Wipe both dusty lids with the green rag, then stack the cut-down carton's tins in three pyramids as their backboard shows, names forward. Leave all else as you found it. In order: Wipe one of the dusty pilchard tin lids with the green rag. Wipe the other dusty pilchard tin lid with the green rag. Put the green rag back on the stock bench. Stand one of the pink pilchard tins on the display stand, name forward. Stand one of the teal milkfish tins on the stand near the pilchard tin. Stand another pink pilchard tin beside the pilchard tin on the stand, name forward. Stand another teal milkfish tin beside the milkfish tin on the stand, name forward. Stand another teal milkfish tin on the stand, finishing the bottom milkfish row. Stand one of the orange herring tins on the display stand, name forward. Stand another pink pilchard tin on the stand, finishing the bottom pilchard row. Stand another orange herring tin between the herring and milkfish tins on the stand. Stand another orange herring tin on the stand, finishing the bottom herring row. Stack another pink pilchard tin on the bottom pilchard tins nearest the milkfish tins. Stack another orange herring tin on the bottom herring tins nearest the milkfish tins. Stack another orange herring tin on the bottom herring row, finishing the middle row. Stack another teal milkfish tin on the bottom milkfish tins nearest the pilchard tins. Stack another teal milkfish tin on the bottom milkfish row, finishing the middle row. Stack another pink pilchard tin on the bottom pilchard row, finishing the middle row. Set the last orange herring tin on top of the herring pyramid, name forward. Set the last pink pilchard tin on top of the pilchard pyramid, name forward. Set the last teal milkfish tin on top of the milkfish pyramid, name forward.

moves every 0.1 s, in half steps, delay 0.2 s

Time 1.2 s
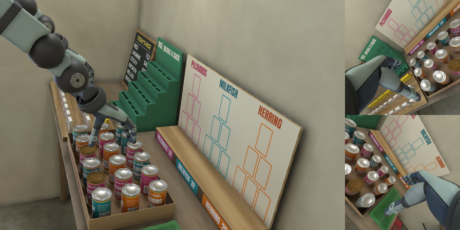C525 R473603425499600500585501552081t513490603i518589604m503590605r489590602e403509389 L431597504499600500414499449081t513510603i518411604m503411605r489410602e346522501

L500486498e507480503
R500498498
hold
hold
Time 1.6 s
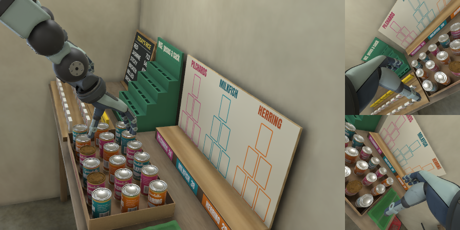C525 R472598425499600500585501552081t513490603i518589604m503590605r489590602e403502390 L431593504499600500414499449081t513510603i518411604m503411605r489410602e347515501

hold
hold
B505504506
L498498498 B513513518
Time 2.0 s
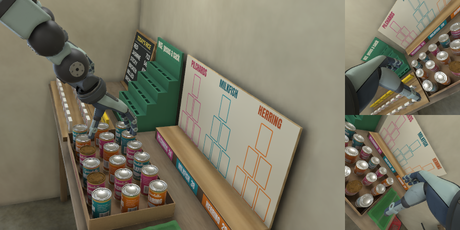C525 R472598425499600500585501552081t513490603i518589604m503590605r489590602e403502390 L431593504499600500414499449081t513510603i518411604m503411605r489410602e347515501

B523523532
B532532543
B539539552
B543544558
